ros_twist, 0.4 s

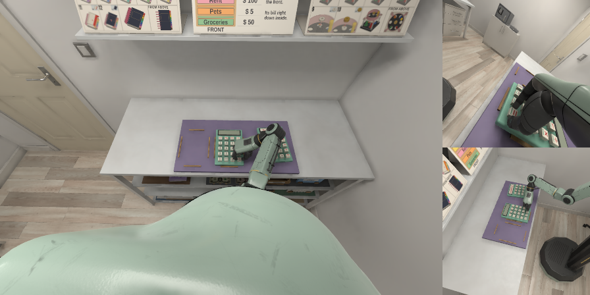R 561 67 906, -3 9 -100, -26 96 9, 10, tips 19 35 149, 21 74 150, 8 54 76, -13 52 68. Base. Camera 96 21 1754, 50 16 -85, 31 -95 0

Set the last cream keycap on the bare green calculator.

twist: {linear: {x: -0.005, y: 0.023, z: 0.038}, angular: {x: 0.00, y: 0.00, z: 0.00}}
gripper: {position: 0.020}
thumb: {thumb_x: -0.001, thumb_y: -0.017, thumb_z: 0.001}
index: {index_x: -0.002, index_y: 0.021, index_z: 0.000}
middle: {middle_x: 0.000, middle_y: -0.001, middle_z: 0.015}
ring: {ring_x: 0.000, ring_y: -0.001, ring_z: 0.016}
cmd_vel: {linear: {x: 0.000, y: 0.000}, angular: {z: 0.000}}
